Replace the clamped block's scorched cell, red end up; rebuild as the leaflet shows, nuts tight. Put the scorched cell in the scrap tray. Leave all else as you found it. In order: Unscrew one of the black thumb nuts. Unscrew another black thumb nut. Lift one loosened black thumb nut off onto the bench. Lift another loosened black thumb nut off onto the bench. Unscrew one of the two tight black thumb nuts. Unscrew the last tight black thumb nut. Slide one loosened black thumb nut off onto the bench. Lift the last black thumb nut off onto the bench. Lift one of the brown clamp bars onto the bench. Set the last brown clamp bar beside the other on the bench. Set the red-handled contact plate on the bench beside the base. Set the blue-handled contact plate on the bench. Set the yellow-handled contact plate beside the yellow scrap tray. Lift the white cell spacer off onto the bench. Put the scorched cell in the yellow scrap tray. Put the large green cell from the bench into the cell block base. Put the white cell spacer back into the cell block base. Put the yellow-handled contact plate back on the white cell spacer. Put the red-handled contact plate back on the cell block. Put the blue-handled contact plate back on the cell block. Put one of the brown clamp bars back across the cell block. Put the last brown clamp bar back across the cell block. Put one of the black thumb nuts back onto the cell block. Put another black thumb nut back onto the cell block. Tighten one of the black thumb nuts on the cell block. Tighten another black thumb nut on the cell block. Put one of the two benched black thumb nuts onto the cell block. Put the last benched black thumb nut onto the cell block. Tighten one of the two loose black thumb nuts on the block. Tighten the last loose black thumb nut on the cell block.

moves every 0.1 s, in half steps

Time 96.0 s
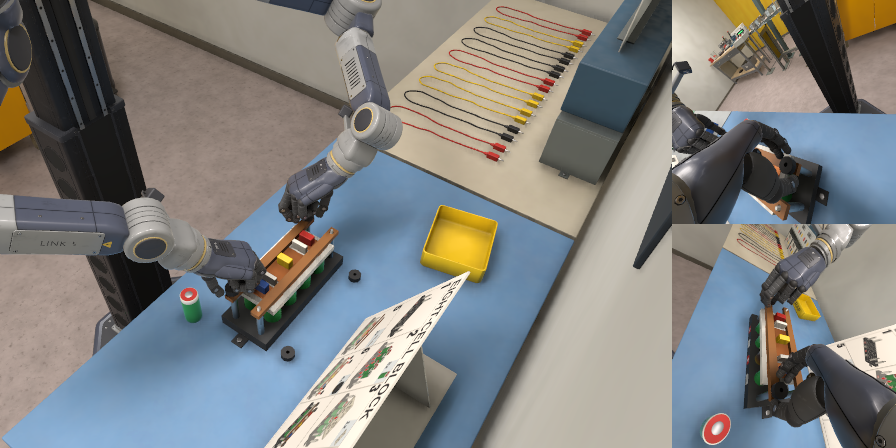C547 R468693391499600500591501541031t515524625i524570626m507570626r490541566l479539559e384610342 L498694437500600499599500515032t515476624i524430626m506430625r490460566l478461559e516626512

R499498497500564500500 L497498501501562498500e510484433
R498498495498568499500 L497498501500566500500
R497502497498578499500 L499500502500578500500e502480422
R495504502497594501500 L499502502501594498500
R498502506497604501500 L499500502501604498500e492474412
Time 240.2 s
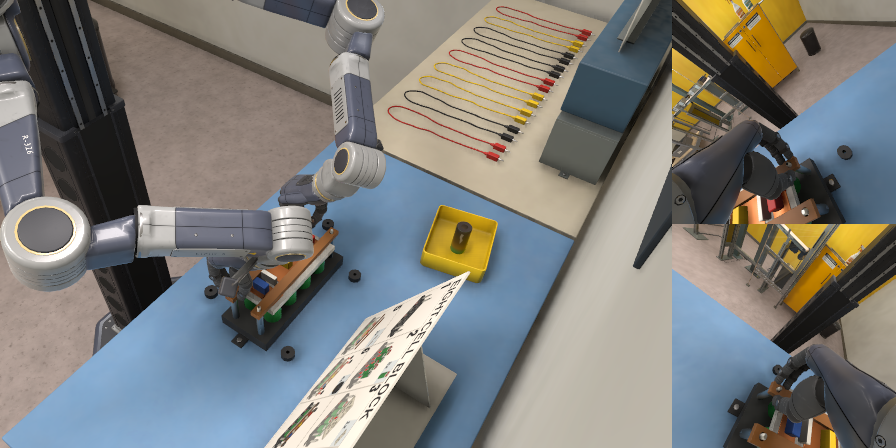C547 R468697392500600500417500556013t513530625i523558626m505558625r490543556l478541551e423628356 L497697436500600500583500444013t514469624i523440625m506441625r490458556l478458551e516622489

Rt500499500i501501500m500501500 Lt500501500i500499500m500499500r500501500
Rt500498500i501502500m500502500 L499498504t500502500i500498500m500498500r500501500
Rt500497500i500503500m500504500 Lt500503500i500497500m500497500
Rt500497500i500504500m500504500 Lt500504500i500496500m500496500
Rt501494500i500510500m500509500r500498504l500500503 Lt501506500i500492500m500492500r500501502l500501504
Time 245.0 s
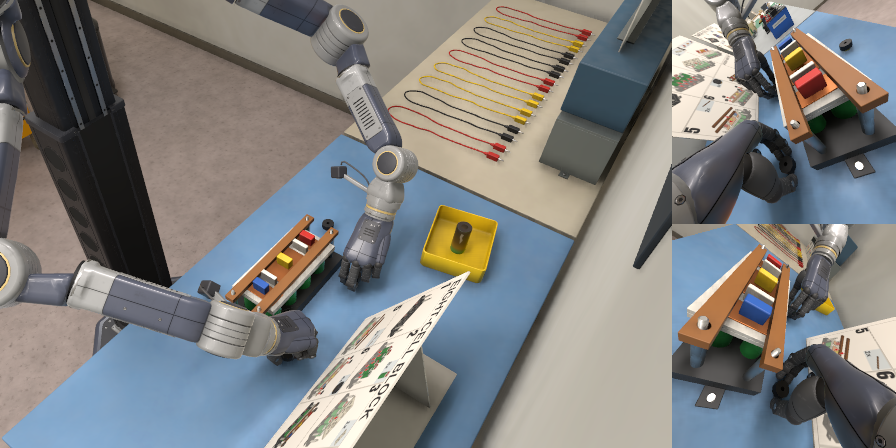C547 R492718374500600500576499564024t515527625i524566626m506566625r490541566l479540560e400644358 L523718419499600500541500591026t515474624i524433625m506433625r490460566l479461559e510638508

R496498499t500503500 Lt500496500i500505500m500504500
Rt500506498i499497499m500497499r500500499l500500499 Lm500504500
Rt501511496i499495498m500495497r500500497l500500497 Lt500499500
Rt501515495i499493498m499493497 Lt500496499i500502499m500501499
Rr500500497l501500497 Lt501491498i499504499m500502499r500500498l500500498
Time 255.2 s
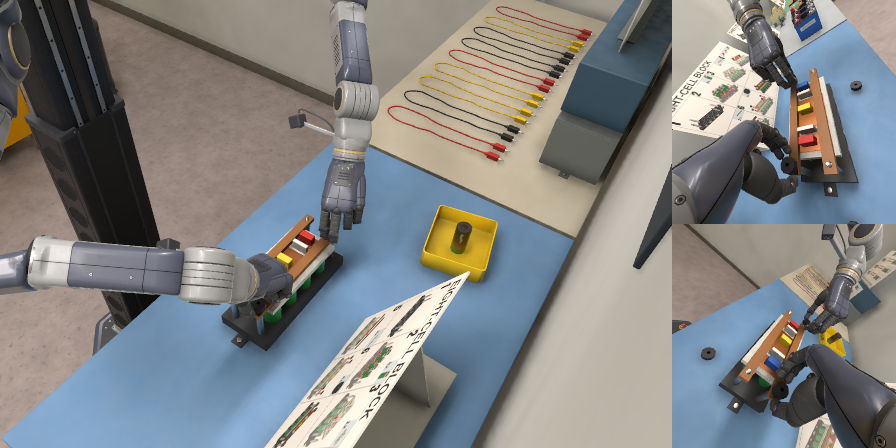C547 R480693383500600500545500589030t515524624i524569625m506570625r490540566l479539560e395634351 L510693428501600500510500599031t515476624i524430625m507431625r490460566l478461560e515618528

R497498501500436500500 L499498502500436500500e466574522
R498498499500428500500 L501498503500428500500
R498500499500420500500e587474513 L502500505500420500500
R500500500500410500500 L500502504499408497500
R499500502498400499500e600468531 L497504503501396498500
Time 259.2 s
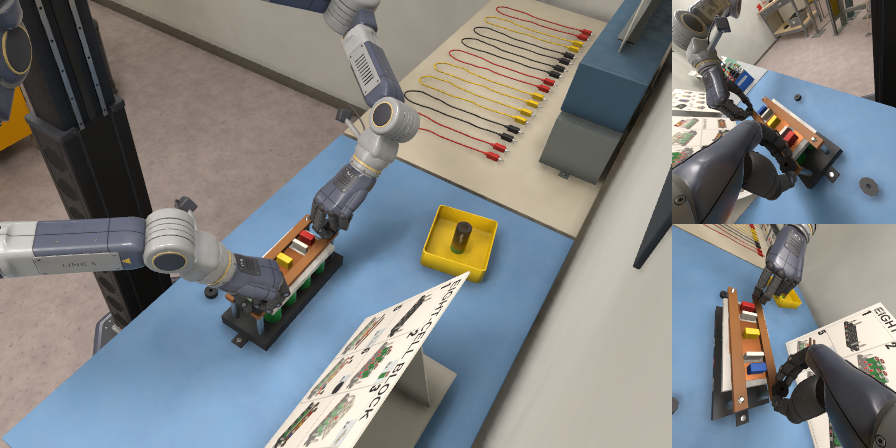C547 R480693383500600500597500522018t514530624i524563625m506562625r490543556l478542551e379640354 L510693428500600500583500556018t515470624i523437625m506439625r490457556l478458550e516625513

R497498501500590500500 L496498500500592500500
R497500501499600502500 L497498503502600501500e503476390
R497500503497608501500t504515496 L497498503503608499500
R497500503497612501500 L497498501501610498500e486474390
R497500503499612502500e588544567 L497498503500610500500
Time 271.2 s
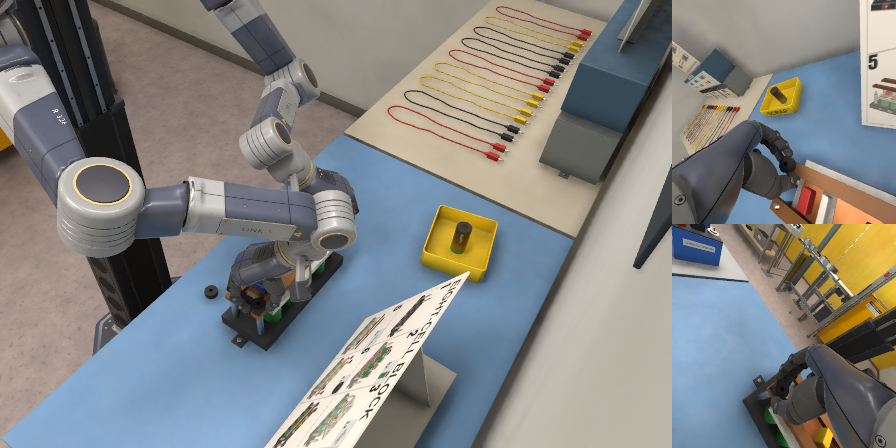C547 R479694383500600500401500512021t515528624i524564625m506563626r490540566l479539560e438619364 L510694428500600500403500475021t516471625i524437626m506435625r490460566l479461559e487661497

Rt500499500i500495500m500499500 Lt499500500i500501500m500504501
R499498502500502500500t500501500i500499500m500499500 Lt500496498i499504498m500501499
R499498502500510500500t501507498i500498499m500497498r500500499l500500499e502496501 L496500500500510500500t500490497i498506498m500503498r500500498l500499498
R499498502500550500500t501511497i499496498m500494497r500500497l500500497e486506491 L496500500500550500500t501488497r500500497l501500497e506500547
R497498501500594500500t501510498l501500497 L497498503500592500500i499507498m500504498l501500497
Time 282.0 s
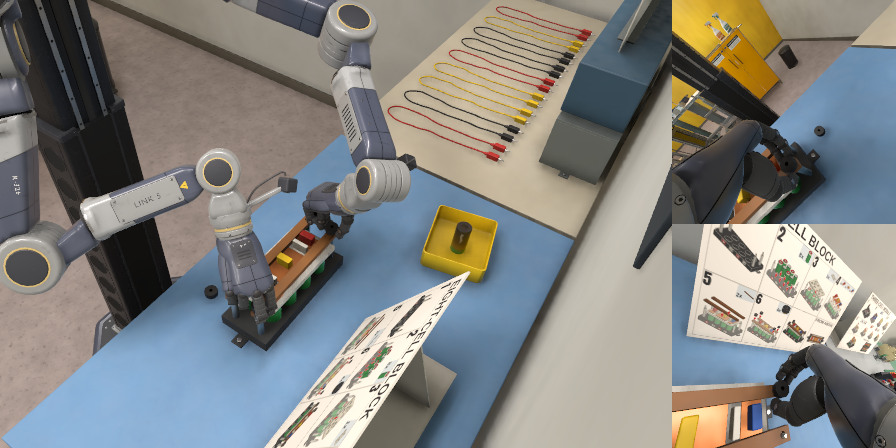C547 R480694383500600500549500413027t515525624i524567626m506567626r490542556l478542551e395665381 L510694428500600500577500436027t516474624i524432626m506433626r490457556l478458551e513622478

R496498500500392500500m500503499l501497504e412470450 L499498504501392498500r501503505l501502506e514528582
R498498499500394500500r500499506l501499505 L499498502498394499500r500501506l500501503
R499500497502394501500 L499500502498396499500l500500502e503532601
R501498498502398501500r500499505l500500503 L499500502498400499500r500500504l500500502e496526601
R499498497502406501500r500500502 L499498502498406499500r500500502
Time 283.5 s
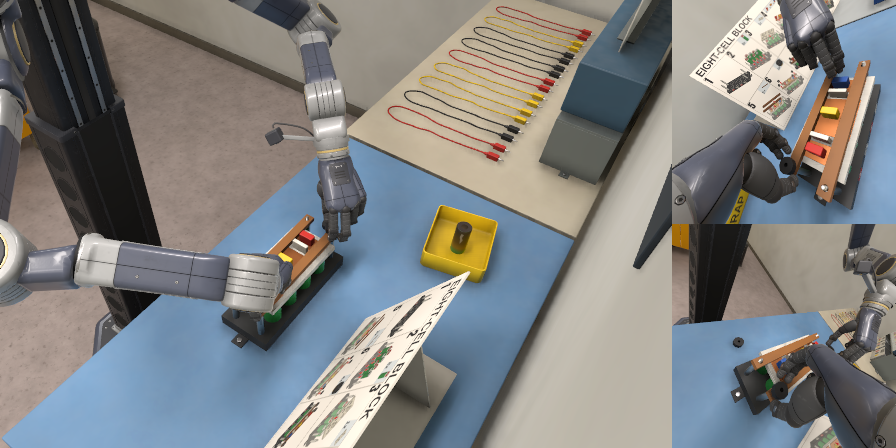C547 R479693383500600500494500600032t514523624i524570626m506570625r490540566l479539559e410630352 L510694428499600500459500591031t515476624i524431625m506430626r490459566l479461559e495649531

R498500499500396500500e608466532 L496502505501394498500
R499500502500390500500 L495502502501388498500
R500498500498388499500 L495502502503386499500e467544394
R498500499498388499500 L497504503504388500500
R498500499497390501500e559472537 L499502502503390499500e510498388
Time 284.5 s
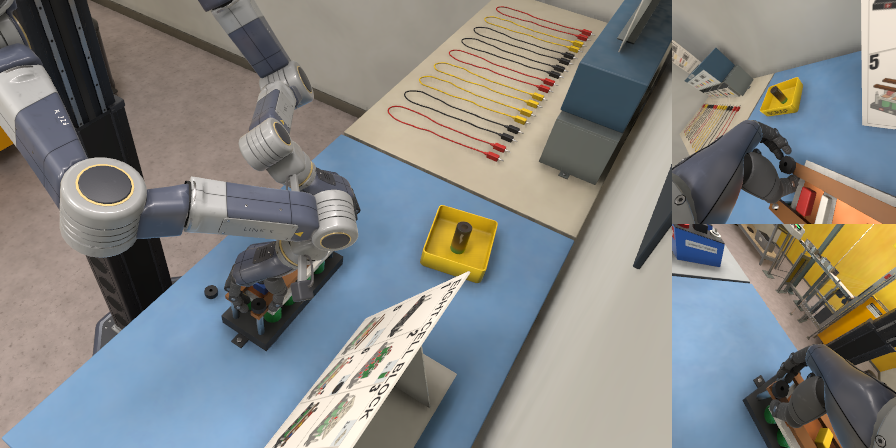C547 R480694383500600500401500511032t514523624i524570626m506570625r490540566l479539559e439619365 L510694429501600500403501474031t515476624i524431625m506430626r490459566l479461559e484663497

R497500503t501505500i500494500m500495500 Lt500495500i500505500m500505500
Ri500494500 L499498502501502503500
R497500501500502500500t500505500i500493500m500495500 Lt500495500i500506500m500506500
Rt500504500i500493500m500495500 L497498501t500496500i500506500m500506500
Rt500499500i500498499m500495500 Lt500501500i500506500m500506500
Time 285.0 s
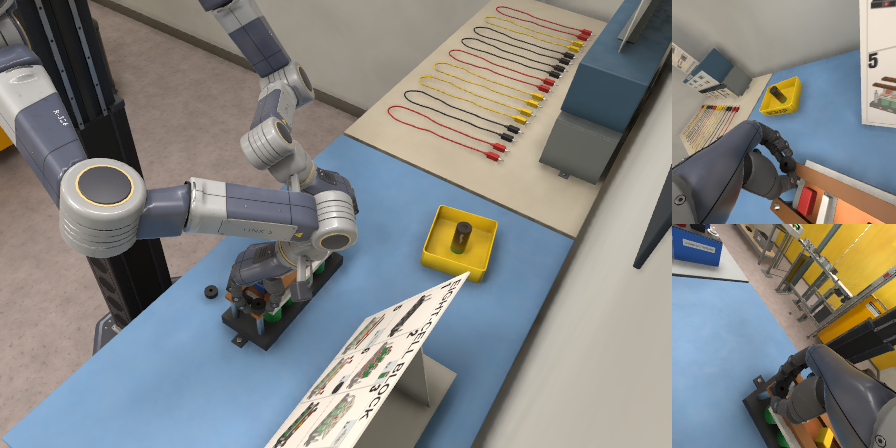C547 R479694383500600500401500512020t515528625i524563626m506564625r490540566l479539559e438620365 L510694429500600501403500475020t515471625i524437626m506436626r490459566l479461559e484663497

Rt500499500m500495500 L497500501500502500500t500496499i499503499m500503499
R497500501500502500500t500507498i499494498m500498499 Lt501487496i498506497m500506496r500500498l500500498
Rt501515496i499490498m500495497r500500497l500500498 L496498500500502500500t502478493i498508496m500508495r500500497
R500498500501532498500t501518495i498488497m500493496 L496498500500530500500t502478493i498510497m500509496l501500497
R499498502501576498500t502516496i498490497r500500497l501500497e473514481 L497498503499570502500i499511497m500510496r500500497e492508567
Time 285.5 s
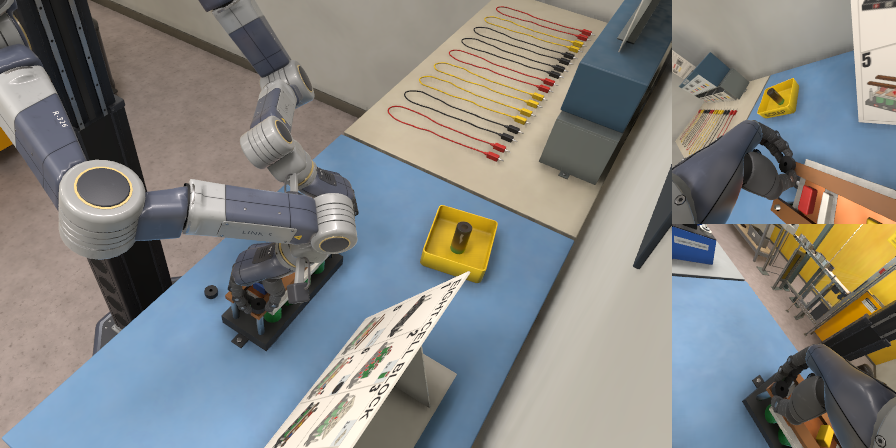C547 R479694383500600500402500522017t514529624i525561626m507562625r490540564l478539558e437621364 L510694429500600501401500484017t516469624i523437625m506437625r490460563l479460557e484664500

R497496501500600500500r500500497 L497498503499594502500r500500497l501499498e492504591
R497496501500608500500l501501498 L497498503498600499500t501481493l500500498e497494595
R497498501500608500500t503516495i498489496m499493497r500500497l500500498 L497498501498600499500r500500497l500500498
R497498501500606500500t504518495i498488496m499492497r500500497l500500498e411530463 L499498502500600500500e534458581
R497496501501604498500t504520494i497487496l500500498 L499498502499598502500r500499497l500499498
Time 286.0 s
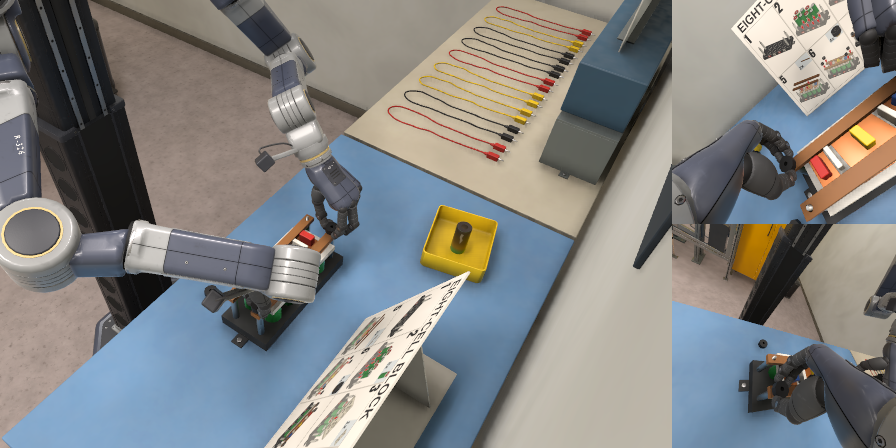C547 R480694383500600500465500594017t514529624i525561626m506562625r491540560l479540554e419627354 L510694429500600501428499570017t516469624i525438625m506437625r490460559l479460554e486660524

R497496501501600498500t504518494i497489496r500501497l500501498e400528476 L500496500499594502500
R497498501500596500500t504520494i497488496l500501498 L498496499499590502500
R497498503500594500500t503518495m500493497l500501498 L498498499499586502500r500499498l500499498
R497496503500592500500t504520493i498487495m500492496r499501499e415518498 L496498499499584502500
R497496503500588500500t503515496i498490497m500495498l500501499 L496496499497584501500
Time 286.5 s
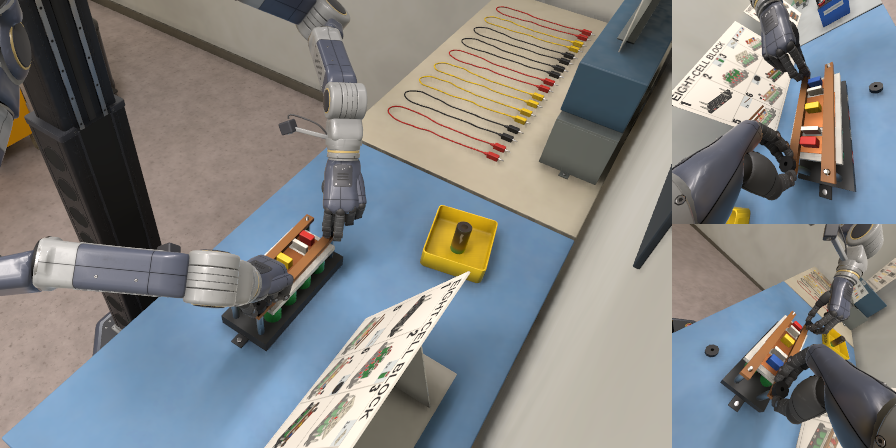C547 R480694383500600500554501584017t514529624i524561626m506561625r490541557l478541551e393635351 L510694429500600501505499600017t516469624i525438625m506437625r490458556l478458551e503641531

R497498501498586499500t504517495i498489496m500494497r499501499 L496496500497582501500r499498499
R497496503498586499500t504519494i497488496m500493497r500501499e448530519 L496496500498582499500
R497496501500586500500t504521493i497486495m500492496e458548533 L496496500500582500500
R497498501500586500500 L496496500499582502500
R496498500500588500500r500501500 L496496500499582502500
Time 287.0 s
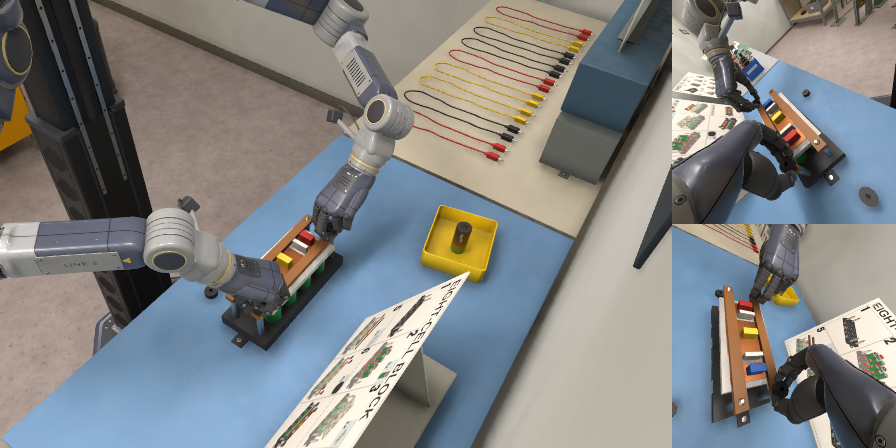C547 R480694383499600500598501518016t514529624i524561626m506561625r490543556l478542551e379644357 L510694428500600501573500568017t516470624i525439625m506437625r489457556l478458551e511635517

R495498502498594499500t505521493 L495496502500586500500
R495498502498600499500 L495496502500592500500e519466403
R494500504499604502500 L497498503500598500500
R493500506499608502500 L497498501500600500500
R494500504497608501500e590534557 L497498503500600500500e494468402
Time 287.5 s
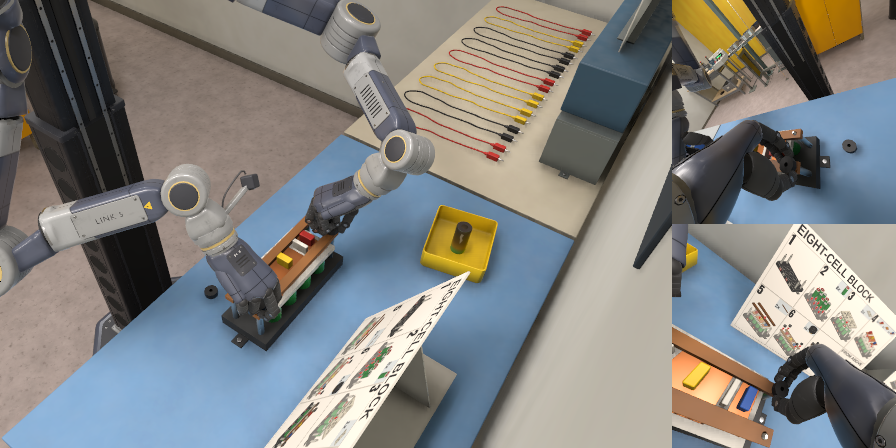C547 R480694383501600501572500431016t514530624i524561626m506562625r490543556l478542551e386664380 L510694428499600500599501486017t517470624i524439625m506438625r489457556l478458551e514628491

R496500505499600504500 L497498503500592500500
R496500505499564504500 L497498503501560498500
R496500505499526502500 L499498504501526498500t498479493m500508497
R497500503499508502500
hold
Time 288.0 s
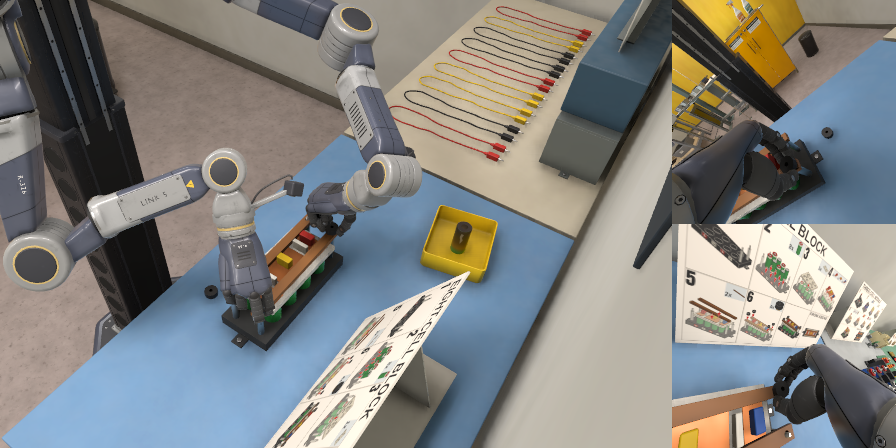C547 R480694383501600500530500405016t513530624i525561626m506562625r490543556l478542551e400666384 L510694428499600500582501443017t519470624i524439625m506439625r489457556l478458551e513624480

Rt508520494m499491497
hold
Rt506516495i497489496m500493497 Lt497484495i498508497m500506497
Rt502505499i499496499m500498499 Lt499495499i499503499m500502499
Rt499499500i500501500m501501500 Lt500501500i500499500m500499500
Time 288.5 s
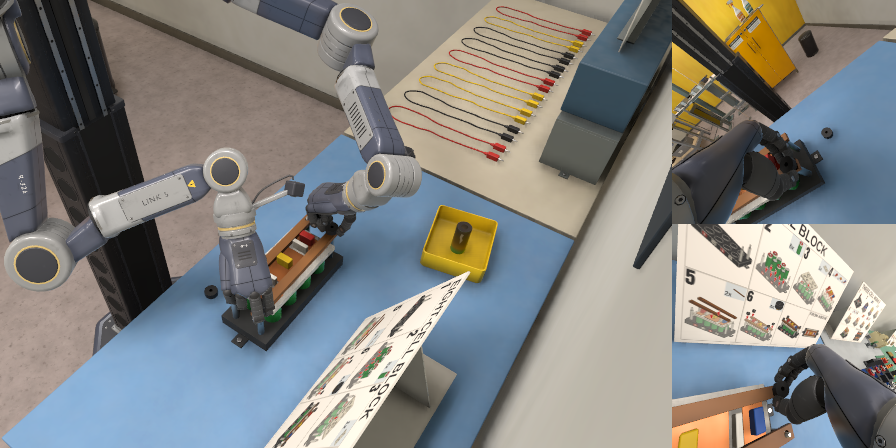C547 R480694383500600500530500405018t513529624i525562626m506563625r490543556l478542551e400666384 L510694428499600501582501443018t518471624i524438625m506438625r489457556l478458551e513624480

Rt500498500i500502500m500502500 Lt500502500i500498500m500498500
Rt500497500i500503500m500503500 Lt500503500i500497500m500497500
Rt500496500i500503500m500504500 Lt500503500i500496500m500496500
Rt501496500i499508499m500506500r500498503l500498504 Lt499505500i500494500m500494500r500502504l500501504
R497498501l500499503 Lt498502500r500501503l500501503
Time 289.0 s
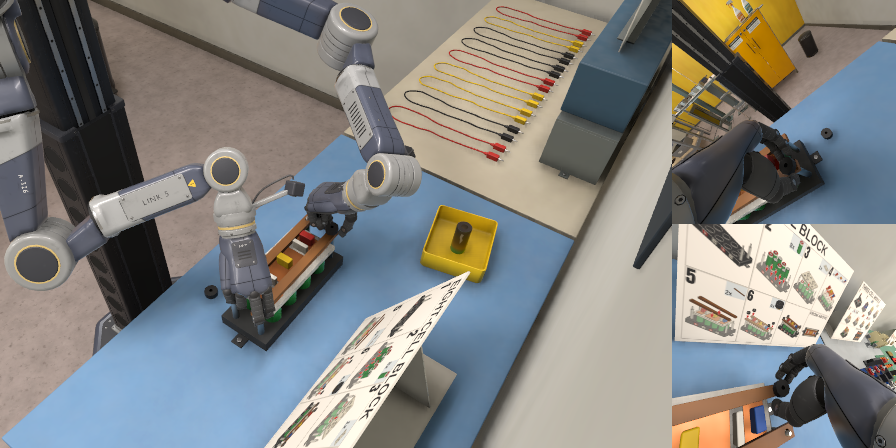C547 R479694383500600500530500404029t513525624i524569626m506569625r490542558l478541553e400666384 L510694429499600501582501443029t518476624i524432625m506432625r490458558l478459553e513624480

Rt502498500i499504499m500502500r500498507l501498506 Lt498501500r500502507l501502506
Ri499500500r500500504l500500503 Lt498500500r500501504l500500503
Rt501500500i500499500r500500503l500500503 Lr500500504l500499503
Ri500499500r500500502l500500502 Lr500500502l500500502
L497498501r500500502
R497494501r500500502 L497494501r500500502
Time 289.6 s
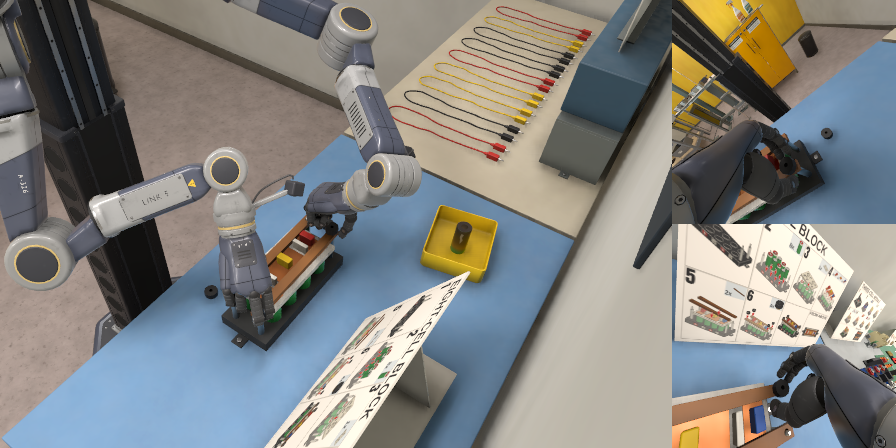C547 R479694383500600500530500404031t515524624i524570625m506570625r490541564l478540558e400666384 L510694429499600501582501443032t516477624i524430625m506430625r490459564l478460558e513624480

R497488501r500500502l501500501 L497488501r500500502l501500501
R497484501 L497484501r500501501l501500501
R497482501500496500500r500499501 L499480502
R493480506500482500500l500499501e492494488 L499480504500494500500l500501501
R490480509500462500500e469496486 L497480507500488500500
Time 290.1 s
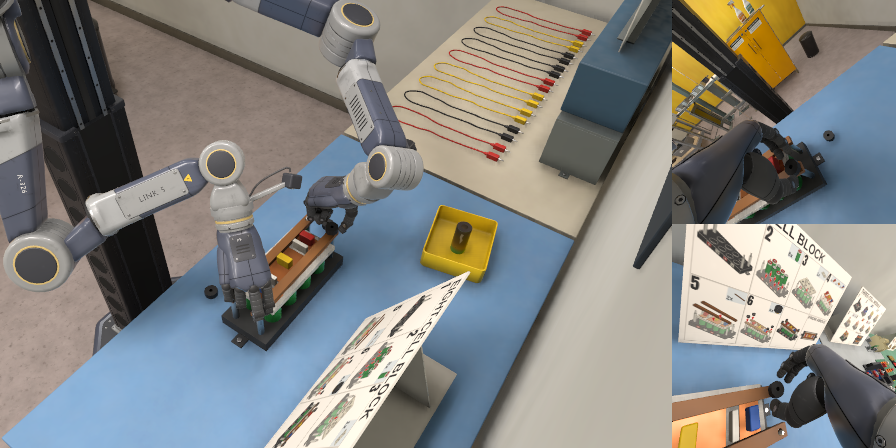C547 R479691383500600500532500405031t515524624i524570625m506570625r490540566l479540559e400665383 L510690429499600501583501444032t516477624i524430625m506430625r490460566l479460559e514623482

R482484515500436500500e438500488 L497482514500478500500
R475488521500414500500e415496483 L497486518500470500500e512500541
R475490522500400500500e407478463 L497490525500460500500l501500500e512504554
R474494524500392500500e412452437 L498494529501452498500e507512567
R471496526500390500500e428428420 L497498531500446500500e503520578
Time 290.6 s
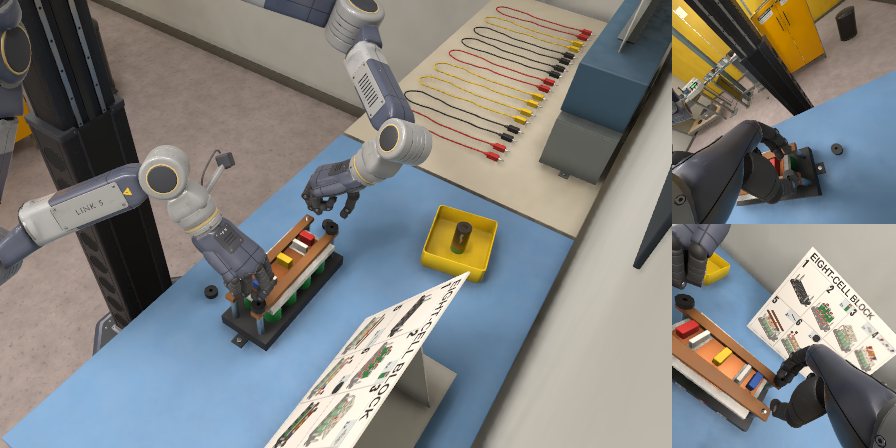C547 R474687389500600499593500462031t515524624i524570625m506570625r490540566l479539560e378660374 L510687434500600501597500474032t516477624i524430625m506430625r490460566l479461560e516624495

R471498526502390501500 L498498533500442500500e497522582
R475498522502394501500 L498498533500442500500e492520585
R475498521503400499500e501414430 L498500533500444500500e484518582
R477496521503400499500e521434450 L496502533500444500500e479522580
R478498519502400501500e542454462 L498504533500444500500e472524579
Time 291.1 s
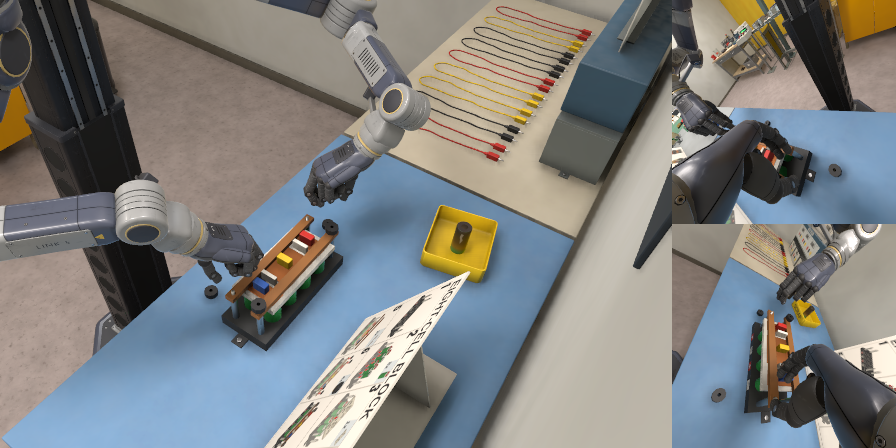C547 R466687395500600499582501557031t515524624i524570625m506570625r490540566l479539560e373638354 L509687442500600501596500528032t516477624i524430625m506430625r490460566l479461560e513629518

R477500521500398500500 L498512533500444500500e467524577
R476504525502392501500 L498522533500442500500e456530578
R476510525502388501500 L496538533500444500500e448534570
R476514525500388500500 L497552531500448500500e446536559
R474524524500390500500 L497558525498460499500e453534540
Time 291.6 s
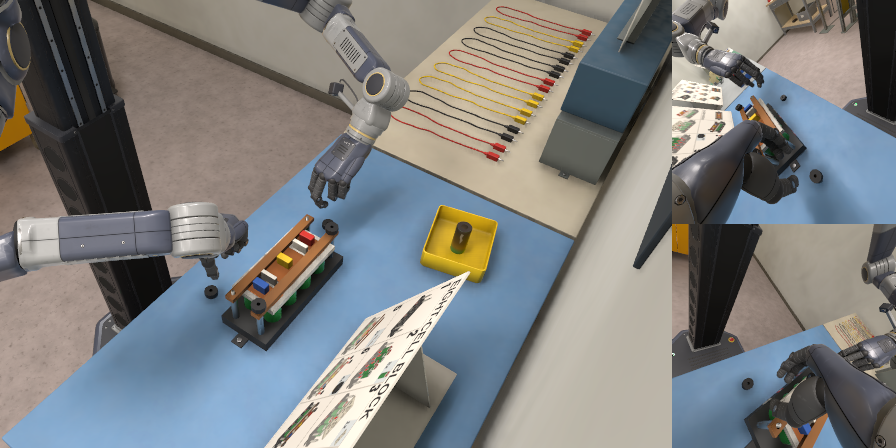C547 R460689401500600499494501600031t515524624i524570625m506570625r490540566l479539560e393631349 L509695451499600501568500573032t516477624i524430625m506430625r490460566l479461560e501638538

R474536524500390500500 L496558516498474499500
R476556523499398502500 L496552509500486500500
R478578519499410502500e587512535 L498544506501492498500
R482578513500436500500e561514531 L499536504501496498500
R491564507500468500500 L497526501
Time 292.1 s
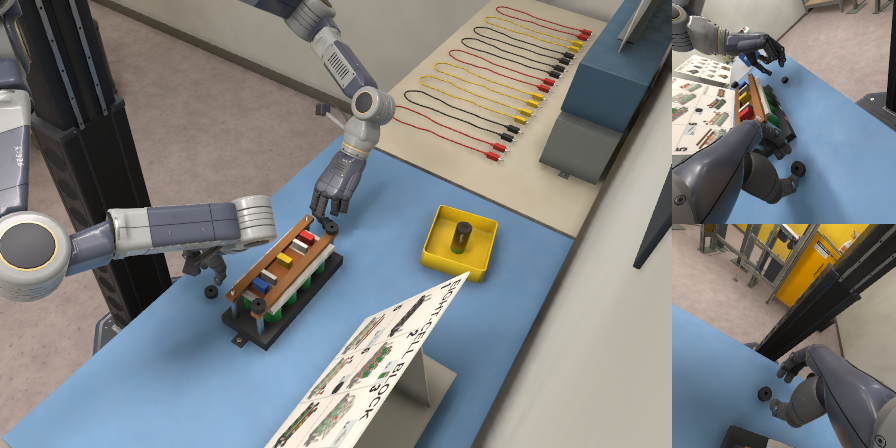C547 R454706407500600500420500560031t515524624i524570625m506570625r490540566l479539560e416633356 L509709454500600500556500583032t516477624i524430625m506430625r490460566l479461560e494644541

R495540502500488500500 L496516500500500500500
R496518500 L498508499
R498504499 L498502499
hold
hold
hold
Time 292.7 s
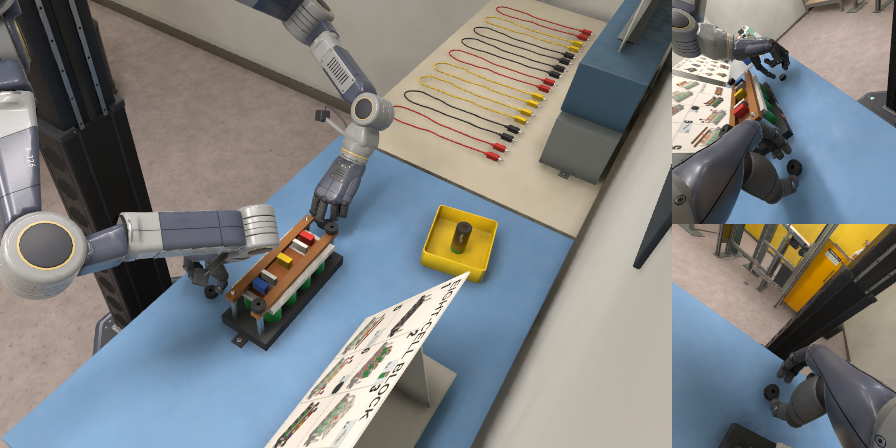C547 R454712407500600500417500556031t515524624i524570625m506570625r490540566l479539560e418635358 L509712454500600500556500583032t516477624i524430625m506430625r490460566l479461560e493646540

hold
hold
L498498499
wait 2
R498502499 L498500499
R496512499501504498500 L496510499500496500500
R496520499501508498500 L497520497498492499500
R496524499 L497524497
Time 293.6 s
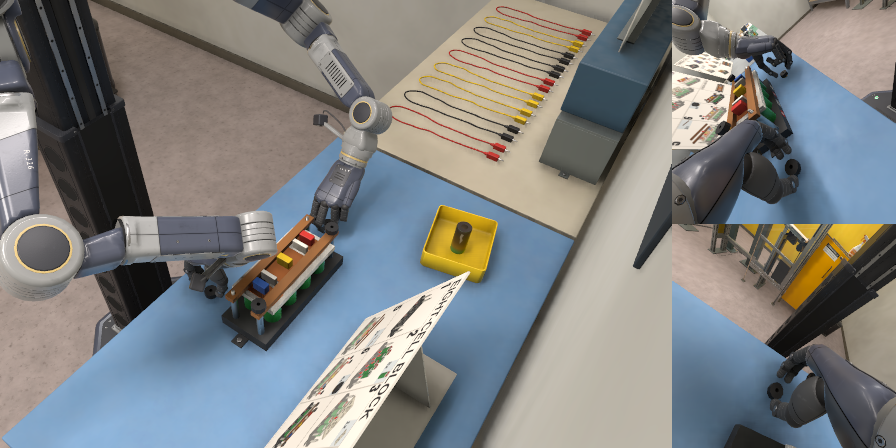C547 R453715406500600500419500559031t515524624i524570625m506570625r490540566l479539560e417637358 L509715453500600500553501585032t516477624i524430625m506430625r490460566l479461560e492647540

R496524499 L498524499501498498500
R498516499 L497516501
R499508502 L497508501
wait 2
R498498499
hold
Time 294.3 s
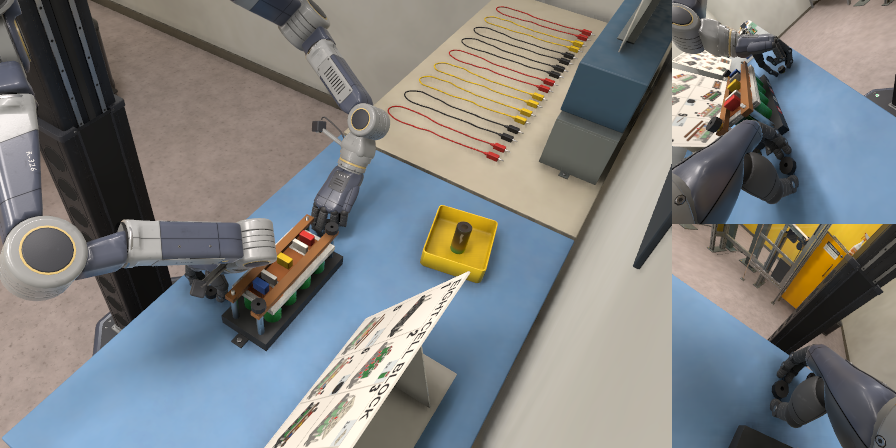C547 R453718406500600500419500559031t515524624i524570625m506570625r490540566l479539560e417638359 L509718453500600500553500585032t516477624i524430625m506430625r490460566l479461560e491648539

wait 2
R496500499t500504500i500496500m500495500 Lt499495500i500505500m500505500
hold
Rt500504500i500496500m500495500 Lt500495500i500505500m500505500
Rt500504500i500495500m500495500 Lt500496500i500505500m500505500
R496498499t500504500 Lt500496500
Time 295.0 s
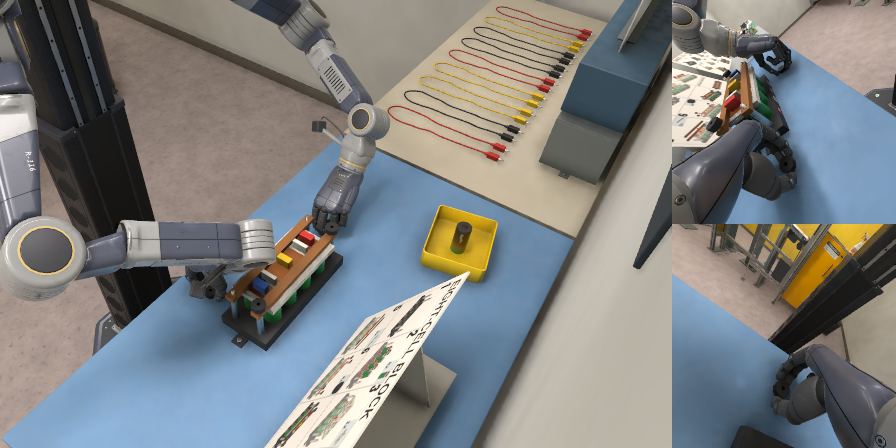C547 R453718406500600500419500559022t515528624i524565625m506565626r490540566l479539560e416638359 L509718453500600500553500585021t515472624i524436626m506436625r490460566l479461560e491648539

Rt500501500i500501500m500499500 Lt500496499i499502499m500501499
Rt500505498i500499499m500497498r500500499l500500499 Lt501490497i499504498m500503498r500500498l500500498
Rt501511497i499497499m500495497r500500497l501500497 Lt502486495i499506497m500505497r500500497l501500497
R499496502t501513496i499494499m499493497 L498496499
R497492501r500500497l501501497 L498488499i499508498m499506498r500500497l501499497
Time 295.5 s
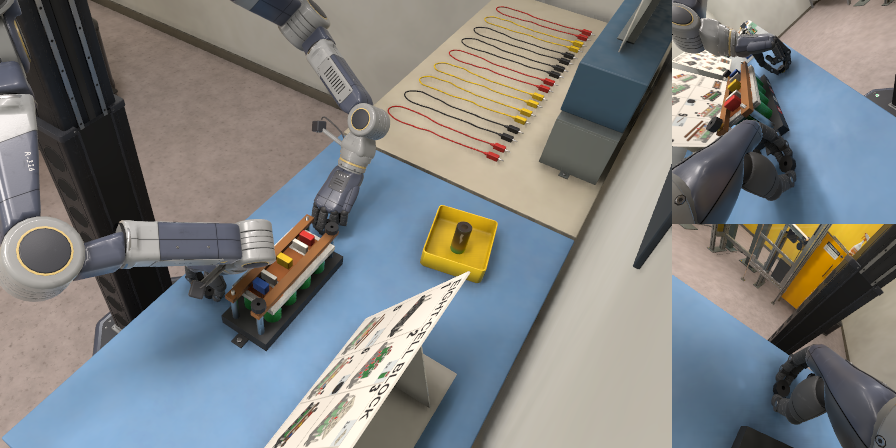C547 R453718406500600500419500559018t515530624i523563625m506564625r490540564l479539558e416638359 L509718453500600500553500585018t515469624i524436625m507437625r490460563l479461557e491648539

R497484501t501512496m499492497r500500497l501500497 L497470501t501488497r500500497e508486507
R498478499t500507498i500497499m500494498r500500497l501500497 L497452501l500500498e510478512
R498468499r500500497l500500498 L497426501500498500500m500506498r500499497l500500498e515472516
R498460499r500500497l500500498e504480489 L498404499500496500500e519466518
R501452498500498500500l500501498e507474488 L496388499500492500500r500499497l500499498e521460518
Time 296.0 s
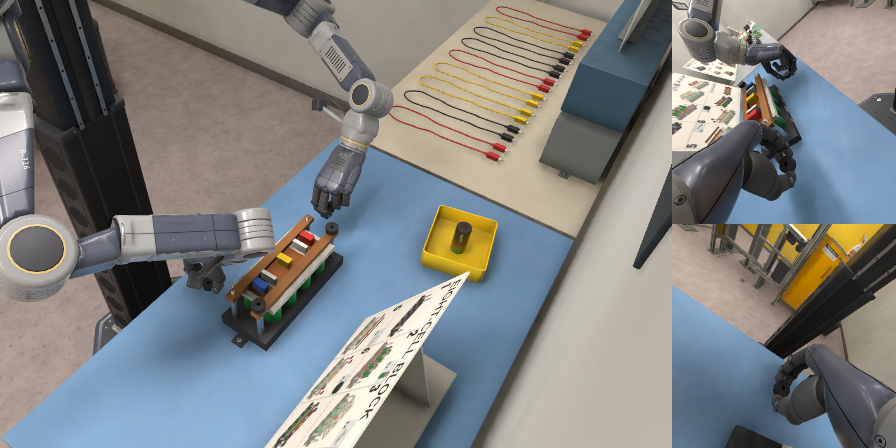C547 R453711406500600500419500559018t515530624i524563625m506564625r491540559l479539554e416635357 L509701453501600500552500585018t515470624i524437625m506438625r490459559l479460554e494642543

R501444496500496500500e507472488 L494386493500484500500e516460519
R505440493500492500500r499501499l500501499 L487424484500454500500e492488522
R508438490500490500500 L479468477500422500500t501487496m500505498r500499499l500499499e456536515
R512442485500484500500 L476492472499408502500e442560502
R519448477500476500500t499509498i499497499r500501499l500501499 L477496470500406500500e446564484
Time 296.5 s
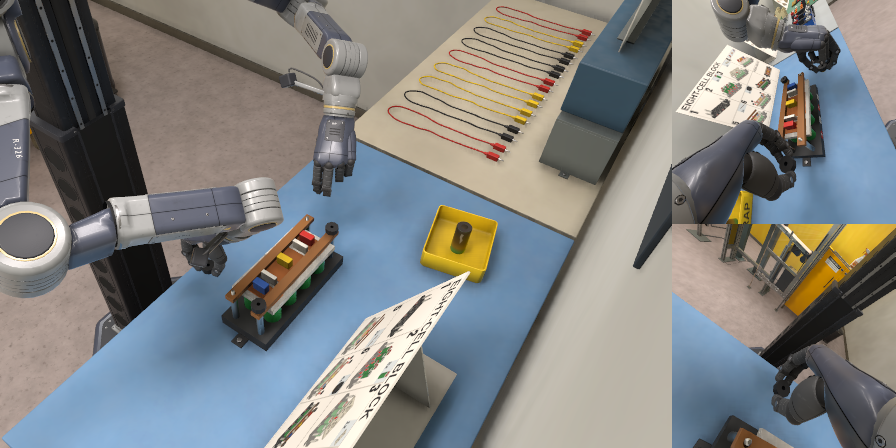C547 R455695403501600500414501551018t515530624i524563625m506564625r490540558l479540552e418627354 L505685448500600501502499600018t515470624i524437625m506438625r490458557l478459552e488644548

R526462469500472500500t499508498 L478498468500408500500r500499499l500499499e448572461
R532482465500468500500r500501499 L478500466498408499500e445582437
R532494465499464502500r500502499l500501499 L478504466499406497500
R529500468499466502500 L480508469501406498500
R524504470498472499500e530472511 L478516473500414500500
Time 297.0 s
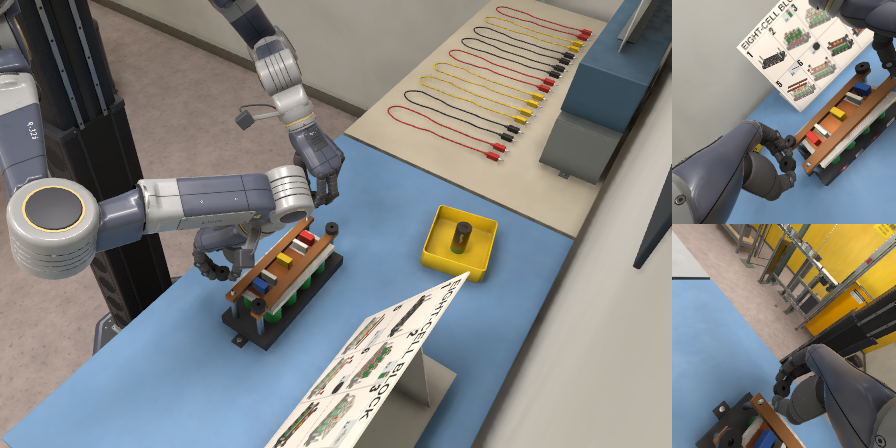C547 R464689394500600500403499523018t514530624i523562625m506564625r490542556l478542551e428620356 L501685439500600499424501565018t515470624i524437625m506438625r490457556l478458551e472665529

R517506477499478497500e528472511 L479528482502434501500
R512506485501486498500e521478508 L485532490503458499500
R506506496500492500500e511492506 L493522497503482499500
L497510501
R499500502 L497504503500500500500
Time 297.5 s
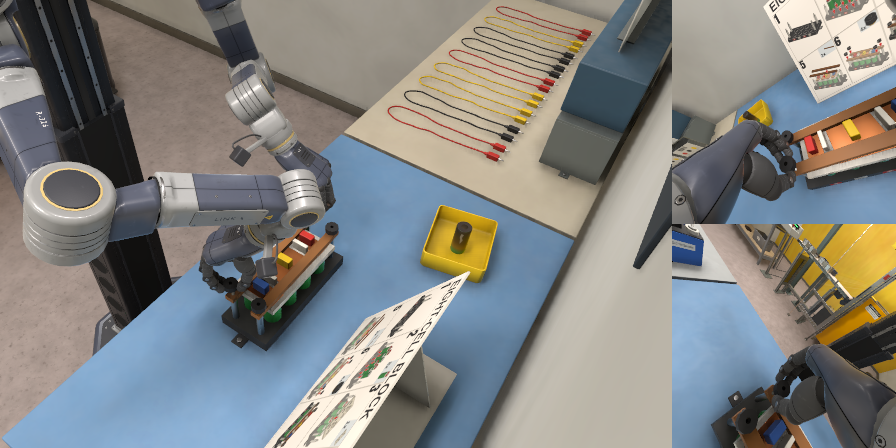C547 R467691391500600500401500510018t514530624i523562625m506564625r490543556l478542551e432616358 L498690436500600500407500536018t515470624i524437625m506438625r490457556l478458551e463671518

L497502503
hold
hold
R500500500 L497502503
R502504501 L498504506502500501500
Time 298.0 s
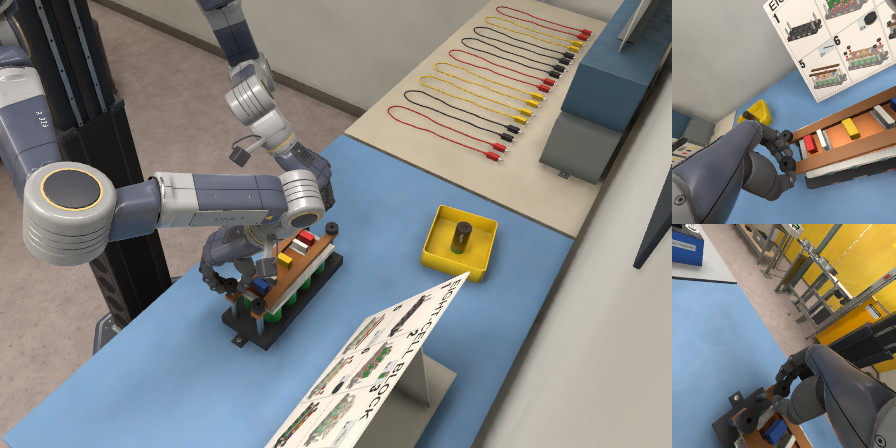C547 R467691390500600500401500511018t514530624i523562625m506564625r490543556l478542551e432616358 L498691436500600500407500536018t515470624i524437625m506438625r490457556l478458551e463671518

R500506500 L499506504
R497506501 L497508501
R497506501 L497508501
R497506501 L497506501
R497504501 L497504501
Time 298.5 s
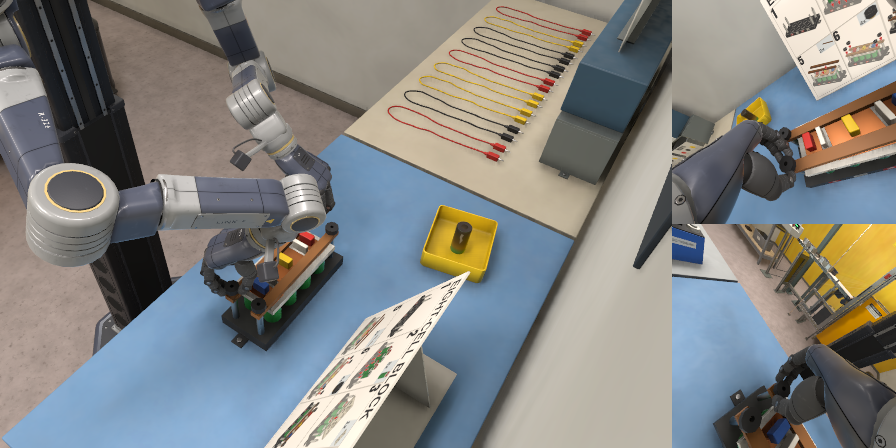C547 R468693390500600500401500511018t514530624i523562625m506564625r490543556l478542551e432617359 L498693437500600501407500536018t514470624i524437625m506438625r490457556l478458551e464671519

L497502501
hold
hold
R497500501498546499500 L499500502500546500500
R497500501498592499500t501511498i500497499m500494498e448522472 L499500504500592500500t503487497i498508498
